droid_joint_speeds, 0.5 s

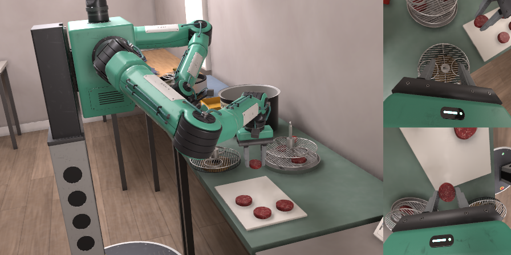R joints 43 65 -60 117 68 -85 -31, 469 -340 77, 0 3 -100, -98 20 0, 42. L joints 90 -3 -118 118 39 -68 -79, 391 -155 111, 45 -35 -82, -62 -78 -1, 60. Torso joints 689. Base. Camera -40 -1515 677, 23 91 -34, 96 -28 -8

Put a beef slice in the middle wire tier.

[0.38, -0.50, 0.03, -0.71, 0.08, -0.19, -0.29, 0.64, 0.00, 0.00, 0.00, 0.00, 0.00, 0.00, 0.00, 0.46, -0.001, 0.000, 0.000, 0.000]
